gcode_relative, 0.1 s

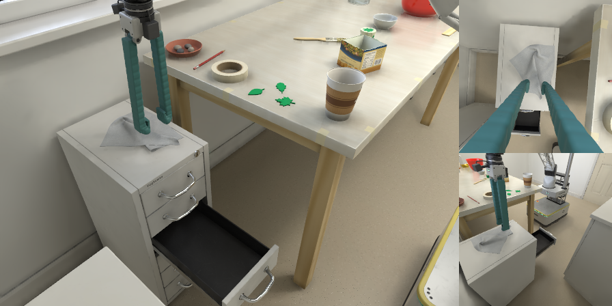R 1104 525 697, 8 0 -100, -5 -100 0, 47. Camera 393 982 1248, 52 -57 -64, -75 -67 -1

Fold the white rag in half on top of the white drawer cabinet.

G91 G1 X18.0 Y15.2 Z1.1 A-0.1 B-3.1 C0.1 S53.5
